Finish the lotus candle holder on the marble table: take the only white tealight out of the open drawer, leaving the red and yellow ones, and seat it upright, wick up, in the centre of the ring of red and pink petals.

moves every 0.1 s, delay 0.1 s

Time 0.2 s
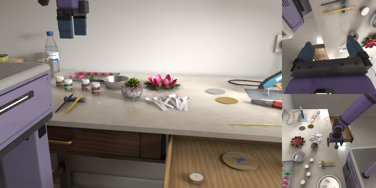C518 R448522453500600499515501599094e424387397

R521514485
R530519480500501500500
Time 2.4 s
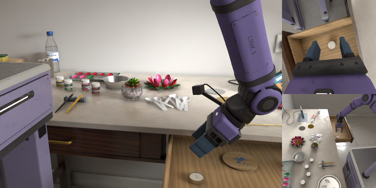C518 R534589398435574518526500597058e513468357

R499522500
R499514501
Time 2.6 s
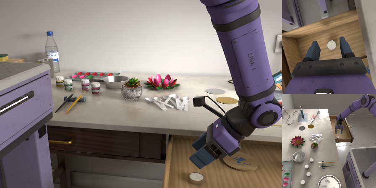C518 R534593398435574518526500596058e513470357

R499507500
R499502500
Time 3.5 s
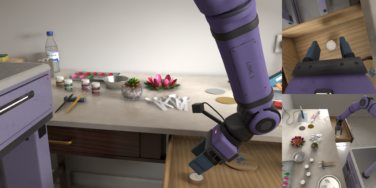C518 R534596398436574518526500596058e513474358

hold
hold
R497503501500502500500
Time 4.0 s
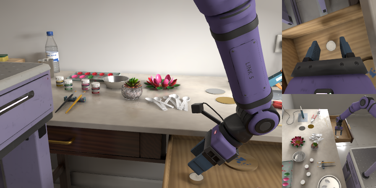C518 R534597399436574519528500596058e513474358

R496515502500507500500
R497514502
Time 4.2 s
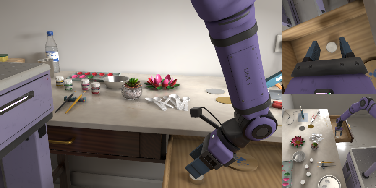C518 R533600399437574522533500594058e514476357

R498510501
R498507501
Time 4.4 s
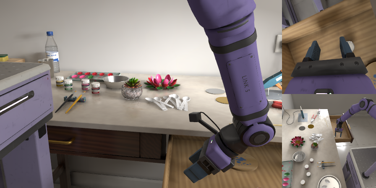C518 R532603400437574523535500594058e514479357

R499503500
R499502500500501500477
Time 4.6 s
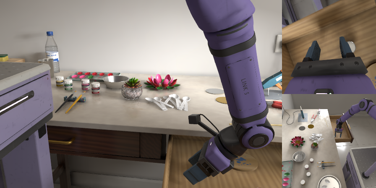C518 R532604400437574524535500594058e514480357

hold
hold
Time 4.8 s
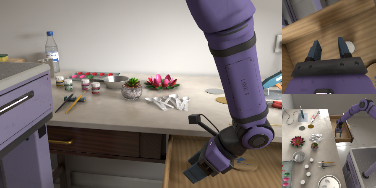C518 R532604400437574524536499593039e514480357

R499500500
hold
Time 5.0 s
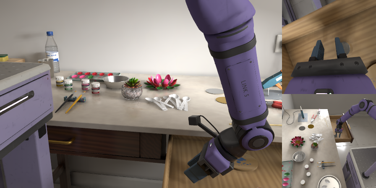C518 R532605400437574524536500593035e514481357

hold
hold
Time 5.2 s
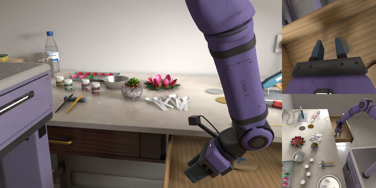C518 R532605400437574524536500593035e514481357

R499498500
R499497500
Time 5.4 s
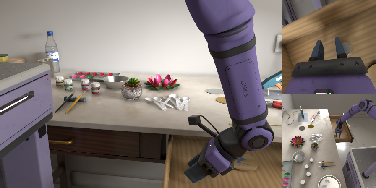C518 R532605400437574524536500593035e514481357

R500496500
R500495500
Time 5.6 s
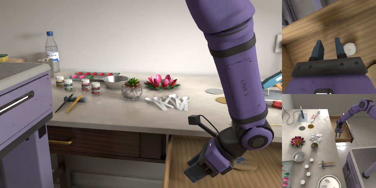C518 R532605400437574524536500593035e514480357

R499494500
R500493500500500500523
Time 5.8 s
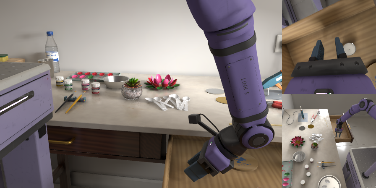C518 R532603400437574524536500593035e514479357

R502491501500504500500
R504490503500509500500e501492488
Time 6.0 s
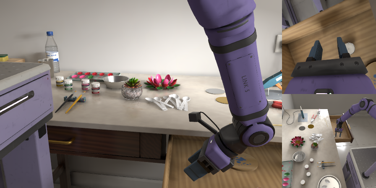C518 R532602400437574524536500593055e514479357

R506490504500516500500
R507492504500521499500
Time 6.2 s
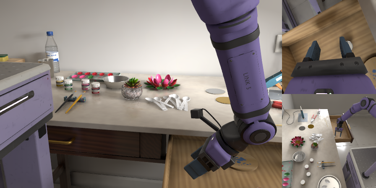C518 R533600401440574530545500590058e514477354

R508493504500524499500
R509495505501526500500
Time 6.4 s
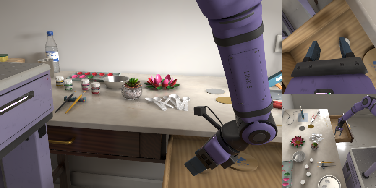C518 R535599402446575539559500580058e514474351

R509496505501527500500
R509496504500526500500
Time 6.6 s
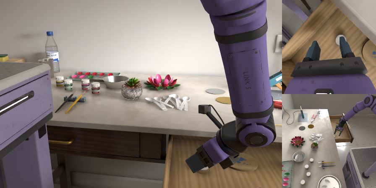C518 R537598403455574550574500567058e515473346

R509496504500524499500
R508497503500521499500
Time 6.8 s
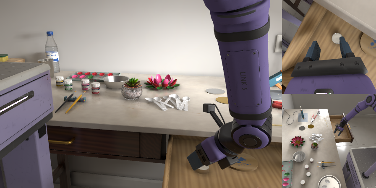C518 R540597404466574557586500551058e515471341

R506497502500517500500
R505498502500512500500
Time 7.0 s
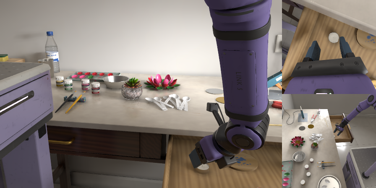C518 R541597405475575562593500538058e515470337

R504498502501508500500
R503498501501505500500
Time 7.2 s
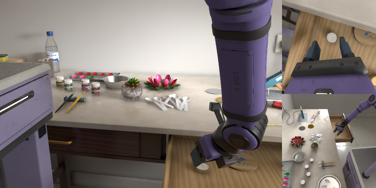C518 R543597405481574564596500529058e515470334

R501499500500502500500
hold
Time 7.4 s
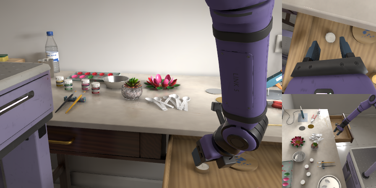C518 R543597405482574564596500527058e515470334

hold
hold
R498499505500503499500
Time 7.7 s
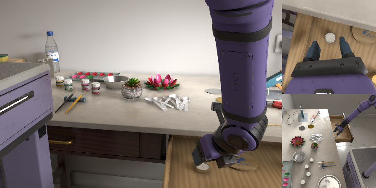C518 R543597405482574564596500527058e515470334

R498500510500505499500
R497504514500508500500
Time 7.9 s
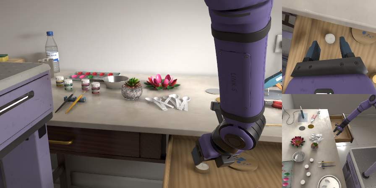C518 R543597407484575565597500524058e515470333

R497508514500510500500
R498511512500509500500
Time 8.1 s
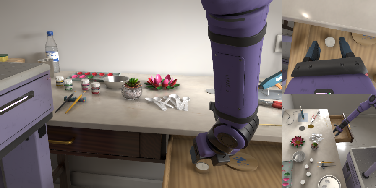C518 R542598410488575566598500518058e515471333

R499513510500507500500
R499512508501504500500
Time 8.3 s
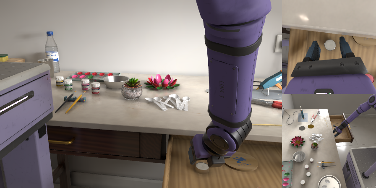C518 R542601412492575566599500512058e515474332

R499509505
R499506503
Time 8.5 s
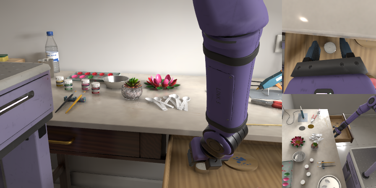C518 R542604414494574567600500509058e515478332

R500502503
hold
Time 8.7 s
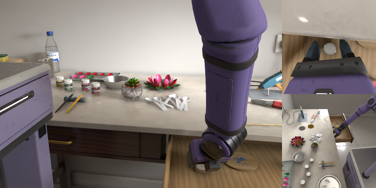C518 R542605414494574567600500509058e515480332

hold
R499500500500500499477
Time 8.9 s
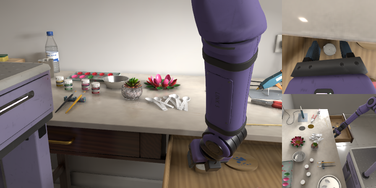C518 R542605415494574567600500509058e516480333

hold
R499499500
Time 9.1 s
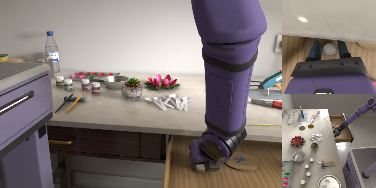C518 R542605415494574567600499509038e516480332

hold
hold
hold
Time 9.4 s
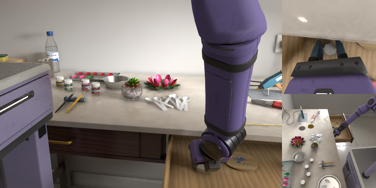C518 R542605415494574567600499509037e516480332

R499495495
R500490490
R501483483
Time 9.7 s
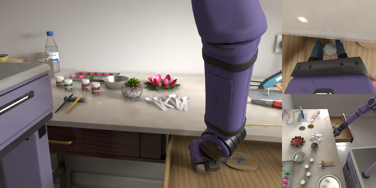C518 R542605414494574567600499509037e515480331

R501474480
R500461483
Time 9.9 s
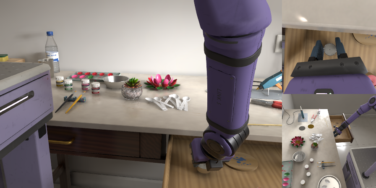C518 R543601411495574567600499509037e515476329

R499449491
R497443505500499501500
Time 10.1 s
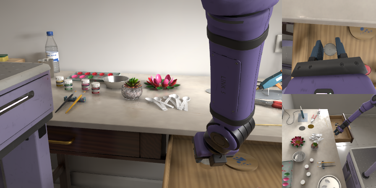C518 R543591406495574567600499509037e513463325

R495442518
R493445531500498500500
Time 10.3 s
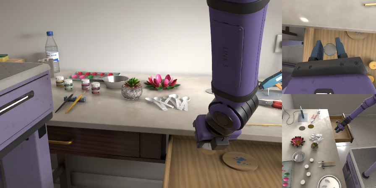C518 R542581407494574567600499510037e512457326

R492450539500497500500
R492457547500497500500
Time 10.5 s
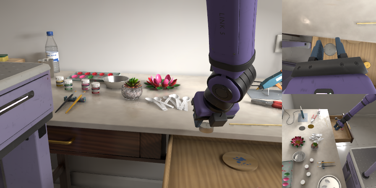C518 R541569413493574567599499511037e509446331

R491464552500497500500
R489472555500497500500
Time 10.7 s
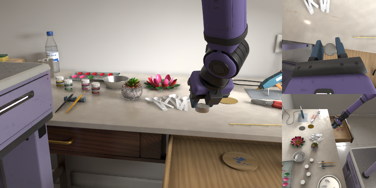C518 R540560423492574566599499513037e506439339

R489477558500498500500
R489482561500498500500
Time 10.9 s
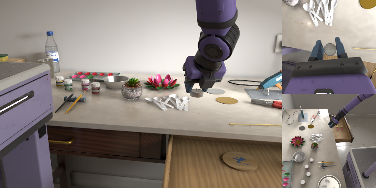C518 R537554435490574566599500515037e504435349

R489487561500498500500
R488491563500497500500
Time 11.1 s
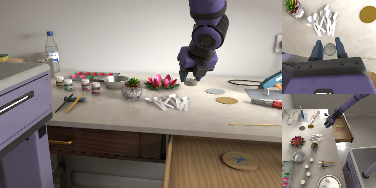C518 R535549451489575566599500517037e500433365

R488495561
R488498561500498500500
